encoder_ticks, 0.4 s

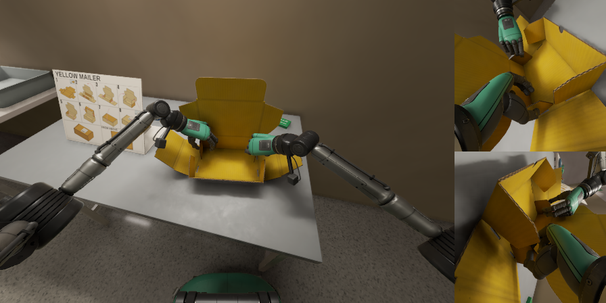R joints 41 45 -44 106 56 -46 -58, 567 -113 830, 65 -5 -76, 7 100 -1, 0, tips 18 37 105, 19 52 108, 7 45 63, -10 43 56, -22 42 50. L joints 57 32 -44 81 81 -70 -67, 581 92 839, 24 -6 -97, 2 100 -5, 40, tips 15 -19 124, 24 -74 125, 6 -74 126, -10 -40 66, -21 -39 59. Torso joints 221. Base. Head 0 38. Camera 150 0 1270, 69 0 -73, 0 -100 0
2517,2560,1542,3260,2688,1527,1386,0,18,37,105,19,52,108,7,45,63,-10,43,56,-22,42,50,2694,2408,1542,2972,2968,1249,1291,40,15,-19,124,24,-74,125,6,-74,126,-10,-40,66,-21,-39,59,221,0,0,2048,2048,2481

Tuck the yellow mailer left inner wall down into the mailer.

2519,2556,1538,3248,2695,1528,1376,0,19,50,99,23,37,95,7,44,64,-10,42,56,-21,41,51,2626,2502,1578,3102,2976,1275,1297,29,15,-24,124,24,-69,125,6,-68,126,-10,-40,66,-21,-39,59,220,0,0,2048,2048,2481
